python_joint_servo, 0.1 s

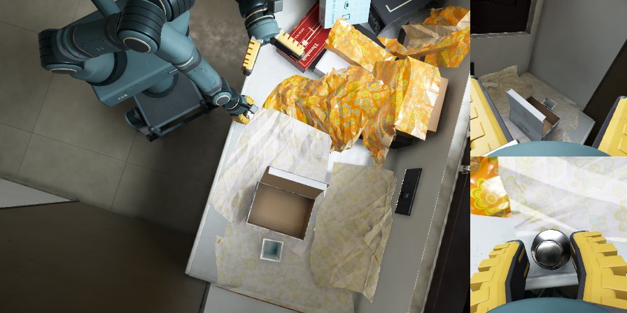R joints -64 66 -22 108 146 6 43, 429 246 841, 35 35 -87, 71 -71 0, 40. L joints 17 -26 1 136 116 27 46, 447 293 1298, 98 -16 -7, -15 -98 12, 87. Torso joints 88. Camera 643 87 2060, -7 4 -100, 47 88 0
right.servo_j([-1.121, 1.148, -0.377, 1.884, 2.547, 0.110, 0.747])
right.gripper.move(0.040)
left.servo_j([0.302, -0.452, 0.009, 2.373, 2.021, 0.472, 0.797])
left.gripper.move(0.087)
torso.move(0.088)

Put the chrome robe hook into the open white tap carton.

right.gripper.move(0.014)
